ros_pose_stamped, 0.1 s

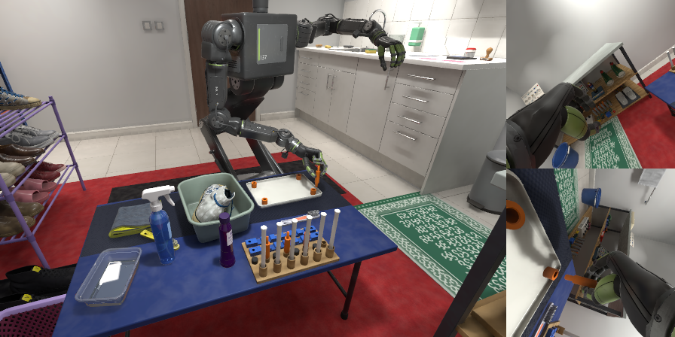R 399 6 104, 77 -39 -50, 45 89 0, 12, tips 15 33 124, 24 61 126, 6 59 125, -10 42 57, -22 41 52. L 393 412 499, 36 -14 -92, -85 35 -39, 30, tips 15 -24 124, 21 -69 126, 4 -70 125, -13 -71 121, -27 -72 110. Base. Camera 980 -777 631, -70 54 -47, 61 79 0
right_pose: {position: {x: 0.3993, y: 0.0057, z: 0.1042}, orientation: {x: 0.200, y: 0.842, z: -0.115, w: 0.487}}
right_gripper: {position: 0.0121}
right_thumb: {thumb_x: 0.0150, thumb_y: 0.0331, thumb_z: 0.1242}
right_index: {index_x: 0.0238, index_y: 0.0611, index_z: 0.1258}
right_middle: {middle_x: 0.0061, middle_y: 0.0592, middle_z: 0.1250}
right_ring: {ring_x: -0.0096, ring_y: 0.0425, ring_z: 0.0571}
right_little: {little_x: -0.0218, little_y: 0.0410, little_z: 0.0521}
left_pose: {position: {x: 0.3934, y: 0.4118, z: 0.4986}, orientation: {x: -0.548, y: 0.813, z: -0.161, w: 0.115}}
left_gripper: {position: 0.0304}
left_thumb: {thumb_x: 0.0153, thumb_y: -0.0244, thumb_z: 0.1242}
left_index: {index_x: 0.0210, index_y: -0.0695, index_z: 0.1256}
left_middle: {middle_x: 0.0040, middle_y: -0.0701, middle_z: 0.1255}
left_ring: {ring_x: -0.0126, ring_y: -0.0707, ring_z: 0.1213}
left_little: {little_x: -0.0273, little_y: -0.0723, little_z: 0.1095}
base: {forward: 0.0000, left: 0.0000, turn_left: 0.000}

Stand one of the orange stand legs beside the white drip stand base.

right_pose: {position: {x: 0.3973, y: 0.0081, z: 0.0950}, orientation: {x: 0.198, y: 0.843, z: -0.113, w: 0.487}}
right_gripper: {position: 0.0000}
right_thumb: {thumb_x: 0.0159, thumb_y: 0.0398, thumb_z: 0.1222}
right_index: {index_x: 0.0229, index_y: 0.0564, index_z: 0.1245}
right_middle: {middle_x: 0.0060, middle_y: 0.0570, middle_z: 0.1239}
right_ring: {ring_x: -0.0097, ring_y: 0.0418, ring_z: 0.0573}
right_little: {little_x: -0.0214, little_y: 0.0408, little_z: 0.0527}
left_pose: {position: {x: 0.3935, y: 0.4117, z: 0.4987}, orientation: {x: -0.548, y: 0.813, z: -0.161, w: 0.114}}
left_gripper: {position: 0.0306}
left_thumb: {thumb_x: 0.0154, thumb_y: -0.0242, thumb_z: 0.1243}
left_index: {index_x: 0.0210, index_y: -0.0697, index_z: 0.1256}
left_middle: {middle_x: 0.0040, middle_y: -0.0702, middle_z: 0.1255}
left_little: {little_x: -0.0274, little_y: -0.0724, little_z: 0.1095}
base: {forward: 0.0001, left: 0.0001, turn_left: 0.000}
